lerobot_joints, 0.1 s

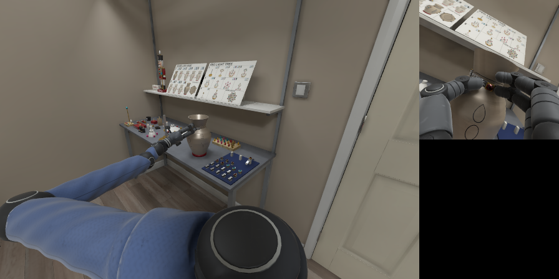R joints 81 -3 99 99 -21 21 -17, 491 -987 965, -41 -87 28, -78 49 37, 21, tips 0 -23 159, 15 20 160, -15 21 160. Torso joints 432. Base. Head -72 22. Camera 84 -94 1285, 28 -88 -38, -95 -31 0
{"j1.pos": 80.8, "j2.pos": -2.8, "j3.pos": 98.9, "j4.pos": 99.4, "j5.pos": -21.1, "j6.pos": 21.1, "j7.pos": -17.1, "grip.pos": 14, "thumb_x.pos": 0.0, "thumb_y.pos": -23.0, "thumb_z.pos": 159.1, "index_x.pos": 15.2, "index_y.pos": 20.5, "index_z.pos": 159.8, "middle_x.pos": -15.2, "middle_y.pos": 21.1, "middle_z.pos": 160.3, "t1.pos": 431.9, "forward.pos": 0.0, "left.pos": 0.0, "turn_left.pos": 0.0, "pan.pos": -72.2, "tilt.pos": 22.3}

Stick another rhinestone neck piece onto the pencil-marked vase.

{"j1.pos": 80.8, "j2.pos": -2.8, "j3.pos": 98.9, "j4.pos": 99.4, "j5.pos": -21.1, "j6.pos": 21.1, "j7.pos": -17.1, "grip.pos": 14, "thumb_x.pos": 0.0, "thumb_y.pos": -23.3, "thumb_z.pos": 158.7, "index_x.pos": 15.2, "index_y.pos": 20.2, "index_z.pos": 159.6, "middle_x.pos": -15.2, "middle_y.pos": 21.2, "middle_z.pos": 159.5, "t1.pos": 431.9, "forward.pos": 0.0, "left.pos": 0.1, "turn_left.pos": 0.0, "pan.pos": -72.1, "tilt.pos": 22.4}
